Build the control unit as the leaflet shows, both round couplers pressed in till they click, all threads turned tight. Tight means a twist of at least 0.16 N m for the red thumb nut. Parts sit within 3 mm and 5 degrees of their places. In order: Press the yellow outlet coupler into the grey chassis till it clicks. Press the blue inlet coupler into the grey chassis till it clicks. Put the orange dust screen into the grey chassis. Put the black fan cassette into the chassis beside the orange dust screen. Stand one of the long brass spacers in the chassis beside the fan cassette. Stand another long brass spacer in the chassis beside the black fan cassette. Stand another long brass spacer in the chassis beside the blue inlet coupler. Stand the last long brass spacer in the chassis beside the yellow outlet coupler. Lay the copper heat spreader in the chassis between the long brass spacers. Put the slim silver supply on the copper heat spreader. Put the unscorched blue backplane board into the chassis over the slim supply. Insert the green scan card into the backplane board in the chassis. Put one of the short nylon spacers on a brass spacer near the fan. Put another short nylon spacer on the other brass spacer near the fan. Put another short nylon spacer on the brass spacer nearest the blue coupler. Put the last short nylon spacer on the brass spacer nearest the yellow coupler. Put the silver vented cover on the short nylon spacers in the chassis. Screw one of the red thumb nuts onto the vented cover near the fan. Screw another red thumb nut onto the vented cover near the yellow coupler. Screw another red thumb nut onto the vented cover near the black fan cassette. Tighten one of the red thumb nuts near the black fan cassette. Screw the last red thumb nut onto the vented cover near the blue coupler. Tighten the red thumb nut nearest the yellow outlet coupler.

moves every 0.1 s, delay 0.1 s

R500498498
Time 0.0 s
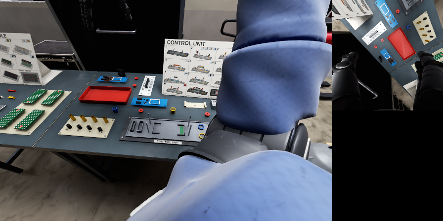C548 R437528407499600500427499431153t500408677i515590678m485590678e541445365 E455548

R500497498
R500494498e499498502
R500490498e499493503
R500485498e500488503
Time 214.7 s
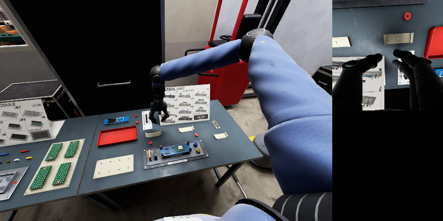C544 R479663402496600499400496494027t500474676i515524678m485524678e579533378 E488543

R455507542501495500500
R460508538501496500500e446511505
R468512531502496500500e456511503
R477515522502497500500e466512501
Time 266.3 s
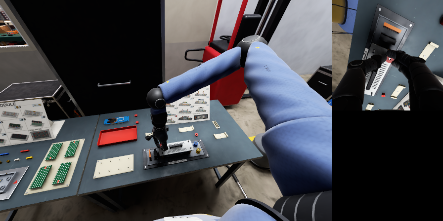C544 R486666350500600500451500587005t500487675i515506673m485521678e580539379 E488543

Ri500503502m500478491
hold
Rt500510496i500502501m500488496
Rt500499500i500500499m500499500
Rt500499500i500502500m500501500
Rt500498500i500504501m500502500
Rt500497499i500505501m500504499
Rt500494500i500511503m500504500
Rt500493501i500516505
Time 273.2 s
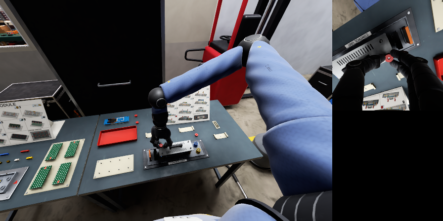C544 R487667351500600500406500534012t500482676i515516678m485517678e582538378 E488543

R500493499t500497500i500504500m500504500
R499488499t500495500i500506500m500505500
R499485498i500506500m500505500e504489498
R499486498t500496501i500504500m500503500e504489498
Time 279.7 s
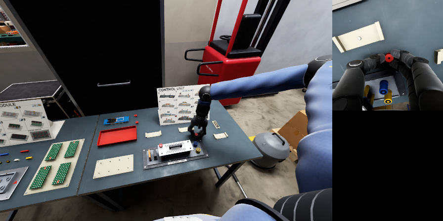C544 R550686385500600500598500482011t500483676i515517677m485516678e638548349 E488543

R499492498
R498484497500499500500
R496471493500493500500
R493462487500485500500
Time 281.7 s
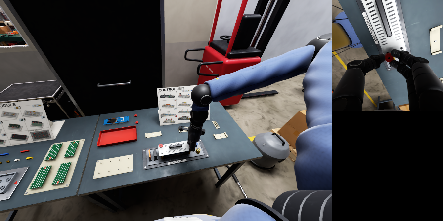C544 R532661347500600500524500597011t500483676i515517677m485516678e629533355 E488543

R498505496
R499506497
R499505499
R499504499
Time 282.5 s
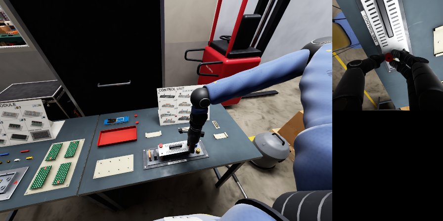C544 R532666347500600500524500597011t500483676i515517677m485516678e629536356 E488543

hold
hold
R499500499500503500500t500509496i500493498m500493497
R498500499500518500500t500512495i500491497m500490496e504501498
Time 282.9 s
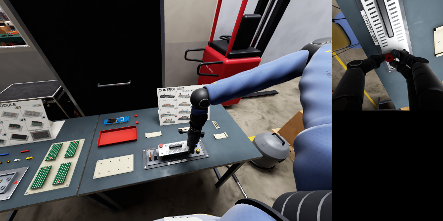C544 R532666346500600500524500597011t500483676i515517677m485516678e628536356 E488543

R498499499500534500500i500490497
R498499499501544500500t500512495m500490496e504503498
R498500499501548500500i500491497
R498499500500549500500e503502498
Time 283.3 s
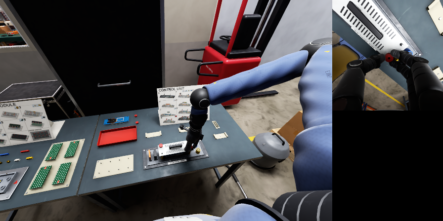C544 R531666347500600501568499574010t500483676i515517677m485515677e628536356 E488543

R499499500500549500500
R499500500500549500500e505503497
R499500500500550500500
R500499500501550500500e505503497
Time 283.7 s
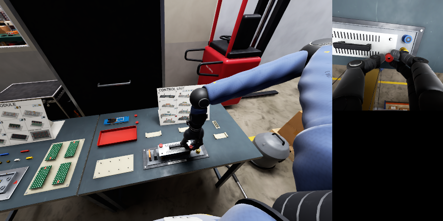C544 R531666347500600500599500511010t500483676i515516677m485515677e628537356 E488543

R500499499501549500500
R500500499500548500500e505503497
R500500499500548500500
R501499499500549500500
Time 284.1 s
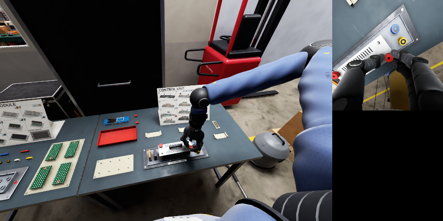C544 R531666348500600500577500437010t500483676i515516677m485515677e629538356 E488543

R501499499500550500500e506503496
R501500498500549500500
R501499498501549500500
R501499498500549500500e505504496
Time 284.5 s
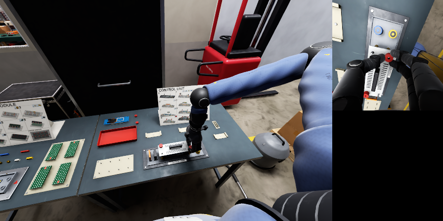C544 R531666348500600500525500403010t500483676i515516677m485515677e630539355 E488543

R501500497500549500500
R501499497500549500500e503501497
R501499497500548500500
R500500497500549500500
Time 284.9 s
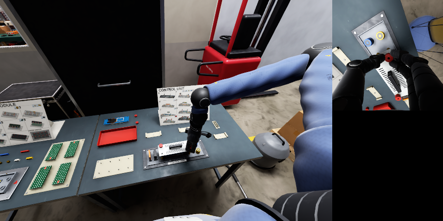C544 R532666348500600500448500415010t500483676i515516677m485515677e631540354 E488543

R500500496500549500500e504505497
R500499496500550500500e504502497
R500499496500549500500e504502497
R499500496500548500500e503503498
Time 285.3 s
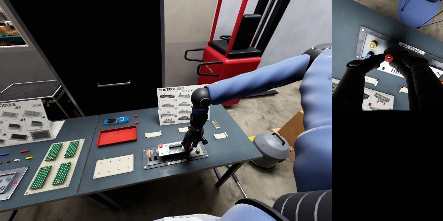C544 R532666348500600500408500462010t500483676i515516677m485515677e631540354 E488543

R499500496500549500500
R499499496500550500500
R499499496500549500500e504504497
R498500496500549500500e503502498
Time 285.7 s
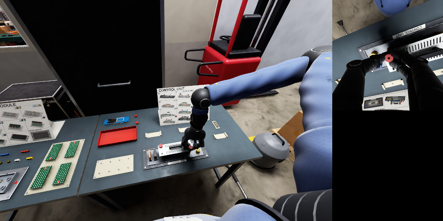C544 R532666347500600500408500540010t500483676i515516677m485515677e631542354 E488543

R498500496500549500500e503503498
R498499497500548500500e502504498
R498500497501546500500
R498500497501539500500
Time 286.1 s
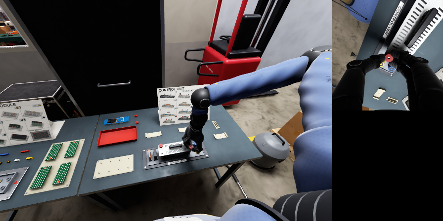C544 R532666347501600500449500586010t500483676i515516677m485515677e631542354 E488543

R498499498500522500500
R498499498500508500500
hold
hold
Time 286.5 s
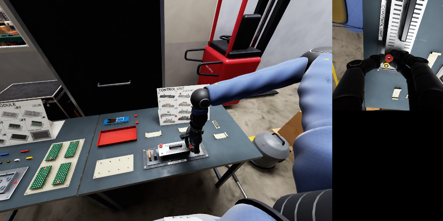C544 R532666346500600501475500597010t500483676i515516677m485515677e631543354 E488543

Rt500508497i500494498m500494498
R498500498500499500500t500502500i500499500m500499500
R498499498500494500500t500499500i500501500m500501500e503498498
R498497499500480500500t500498500i500502500m500502500
R498494499500467500500t500496500i500503500m500503500
R498493499499457500500t500495500i500505500m500505500e503495497
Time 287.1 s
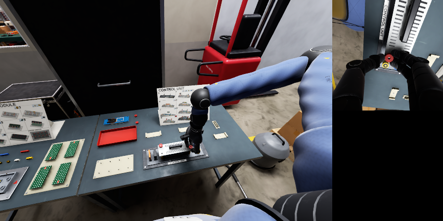C544 R532666346500600501464500593014t500481677i515518678m485517678e631542355 E488543

R499493499500452500500t500495500m500505500e505494496
R499495499500450500500m500505500e505497496
R500497499500450499500m500502500e505501497
R500498500500451499500e503501498
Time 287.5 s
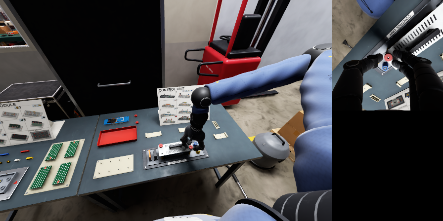C544 R532664347500600501414500551025t500476677i515523678m485523678e631540354 E488543

R499499500500452500500
R499500500499452500500e502498498
R499499500500452499500
R498498500500452500500
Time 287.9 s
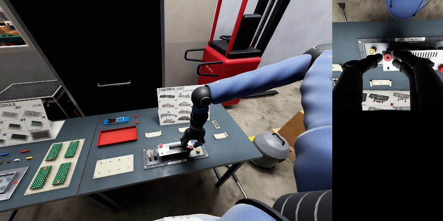C544 R532664347500600500401500483026t500475677i515523678m485524678e631540354 E488543

R498499499500451500500e505500497
R499499499500451500500
R499498499500452500500
R498498499500451500500e502499498
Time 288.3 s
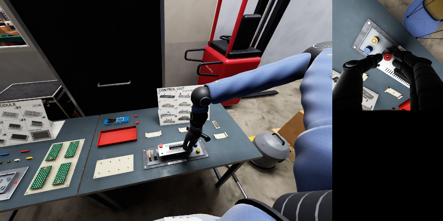C544 R532664347500600500436500423026t500475677i515523678m485524678e631539355 E488543

R498499499500450500500
R498499499500450500500
R499498499500450500500e501499498
R498498499500450500500
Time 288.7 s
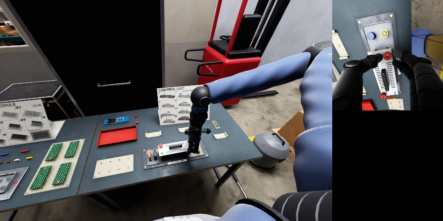C544 R531664347500600500502500400026t500475677i515523678m485524678e631539355 E488543

R498498499500450500500
R499500498500449500500e501500498
R499499498500449500500
R499498498500450500500
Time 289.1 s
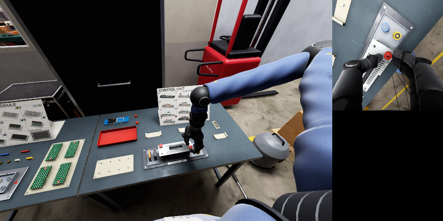C544 R531664347500600500575500434026t500475677i515523678m485524678e629537355 E488543

R499498498500450500500e501499498
R499499498500450500500
R499499498500450500500
R499500498500451500500e502500498
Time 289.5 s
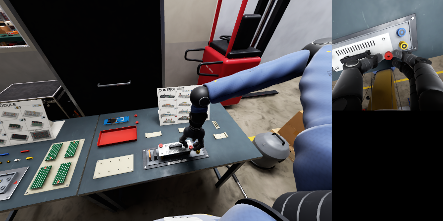C544 R531664347500600500600500492026t500475677i515523678m485524678e629536356 E488543

R499501498500451500500
R499502498500451500500t500504500i500497500m500496500
R499503498500452500500t500505500i500496500m500495500e504501498
R500503497500452500500t500505500m500495500
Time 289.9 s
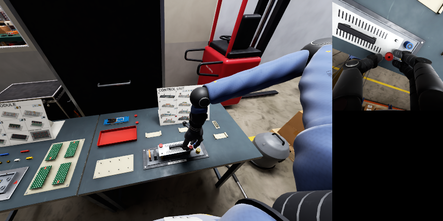C544 R531665347500600500580500559024t500476677i515523678m485523678e629537356 E488543

R500502498500452500500t500505500i500496500m500495500
R500501498500454500500t500505500i500496500m500499500e504501497
R499500499500474500500t500505500i500496500m500501500
R498499499500509500500t500502499i500499499m500498499
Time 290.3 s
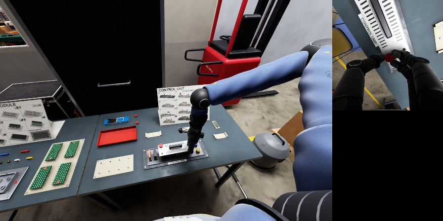C544 R531666346500600500518500598013t500483677i515518678m485518678e628536356 E488543

R498499499500536500500t500506497i500496498m500493498
R498499499500547500500t500511495i500492497m500488496e503504498
R498499499500549500500t500512495i500492497m500487496
R498498499500550500500t500512495i500492497
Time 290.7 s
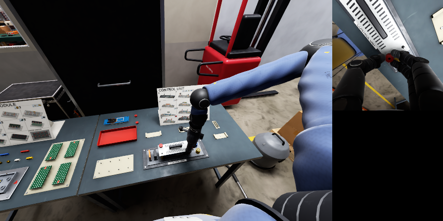C544 R531666346500600500556500583011t500484676i515517677m485518678e628537356 E488543

R499498499500550500500e504502497
R499498499501550500500
R499498499501550500500
R500498499500551500500e503502497
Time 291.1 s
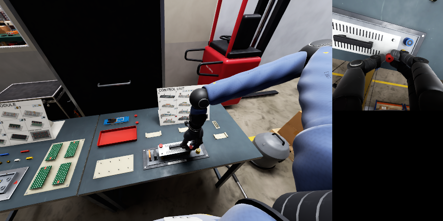C544 R531666347500600500597500525010t500484676i515517677m485517678e628538356 E488543

R500498498500550500500
R500498498500550500500
R500498498500551500500e506504496
R500498497500551500500
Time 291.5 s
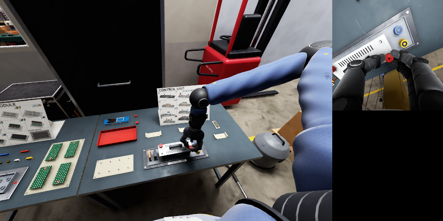C544 R531666347500600500589500454010t500484676i515516677m485516678e629539355 E488543

R500498497500551500500e503502497
R500498497500550500500
R500498497500550500500
R500498496500550500500e506503496
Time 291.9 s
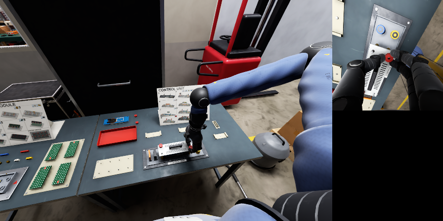C544 R531666348500600500526500403010t500483676i515516677m485516678e630540355 E488543

R499498496500550500500e502500498
R499498496500550500500e504502497
R499498496500551500500t500514494i500495498m500492497e506504496
R499498496500551500500e504503497
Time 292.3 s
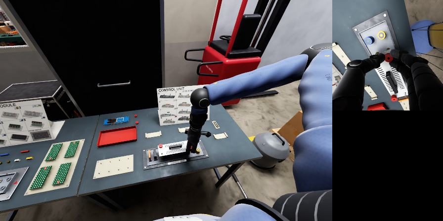C544 R532667348500600500463500407010t500483677i515515677m485515678e630540355 E488543

R499498496500549500500
R498498496500548500500
R498498496500548500500e504505497
R498498496500549500500e505502497
